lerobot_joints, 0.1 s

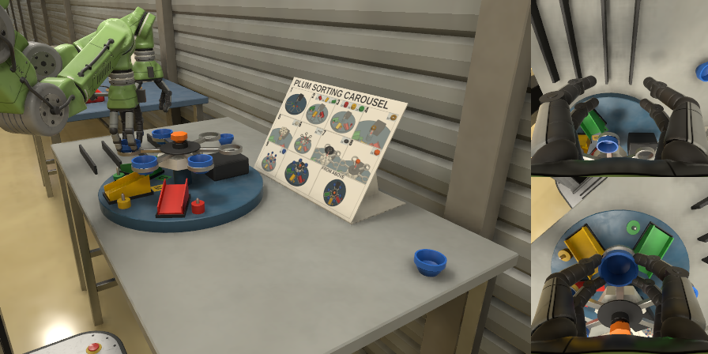R joints -42 -26 48 93 115 154 98, 313 16 145, 0 0 -100, 50 87 0, 41, tips 19 -31 146, 18 26 146, -18 25 145, -18 -28 146. L joints 10 -22 64 70 122 146 -68, 450 259 164, 0 0 -100, 100 0 0, 66, tips 18 41 147, 18 -40 146, -18 -40 146, -18 41 147. Torso joints 808. Base. Camera 52 -1068 489, 49 78 -39, 85 -53 0
{"right_j1.pos": -42.5, "right_j2.pos": -26.1, "right_j3.pos": 48.4, "right_j4.pos": 92.6, "right_j5.pos": 115.2, "right_j6.pos": 153.8, "right_j7.pos": 97.6, "right_grip.pos": 33, "right_thumb_x.pos": 18.6, "right_thumb_y.pos": -30.5, "right_thumb_z.pos": 145.7, "right_index_x.pos": 18.4, "right_index_y.pos": 26.5, "right_index_z.pos": 146.0, "right_middle_x.pos": -18.4, "right_middle_y.pos": 24.9, "right_middle_z.pos": 145.4, "right_ring_x.pos": -18.4, "right_ring_y.pos": -28.0, "right_ring_z.pos": 146.2, "left_j1.pos": 9.5, "left_j2.pos": -21.9, "left_j3.pos": 63.5, "left_j4.pos": 70.2, "left_j5.pos": 121.8, "left_j6.pos": 145.6, "left_j7.pos": -67.7, "left_grip.pos": 52, "left_thumb_x.pos": 18.5, "left_thumb_y.pos": 41.1, "left_thumb_z.pos": 146.6, "left_index_x.pos": 18.4, "left_index_y.pos": -40.4, "left_index_z.pos": 146.4, "left_middle_x.pos": -18.4, "left_middle_y.pos": -40.3, "left_middle_z.pos": 146.1, "left_ring_x.pos": -18.4, "left_ring_y.pos": 41.0, "left_ring_z.pos": 146.6, "t1.pos": 807.8, "forward.pos": 0.0, "left.pos": 0.0, "turn_left.pos": 0.0}

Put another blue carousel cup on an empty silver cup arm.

{"right_j1.pos": -42.5, "right_j2.pos": -26.3, "right_j3.pos": 47.9, "right_j4.pos": 92.2, "right_j5.pos": 117.8, "right_j6.pos": 150.7, "right_j7.pos": 100.3, "right_grip.pos": 21, "right_thumb_x.pos": 18.4, "right_thumb_y.pos": -24.5, "right_thumb_z.pos": 144.6, "right_index_x.pos": 18.4, "right_index_y.pos": 11.7, "right_index_z.pos": 141.9, "right_middle_x.pos": -18.4, "right_middle_y.pos": 12.9, "right_middle_z.pos": 142.4, "right_ring_x.pos": -18.4, "right_ring_y.pos": -10.2, "right_ring_z.pos": 141.2, "left_j1.pos": 9.5, "left_j2.pos": -21.9, "left_j3.pos": 63.5, "left_j4.pos": 70.1, "left_j5.pos": 121.8, "left_j6.pos": 145.6, "left_j7.pos": -67.7, "left_grip.pos": 52, "left_thumb_x.pos": 18.4, "left_thumb_y.pos": 41.5, "left_thumb_z.pos": 146.6, "left_index_x.pos": 18.4, "left_index_y.pos": -40.6, "left_index_z.pos": 146.4, "left_middle_x.pos": -18.4, "left_middle_y.pos": -40.4, "left_middle_z.pos": 146.1, "left_ring_x.pos": -18.4, "left_ring_y.pos": 41.3, "left_ring_z.pos": 146.6, "t1.pos": 807.9, "forward.pos": 0.1, "left.pos": 0.0, "turn_left.pos": 0.0}
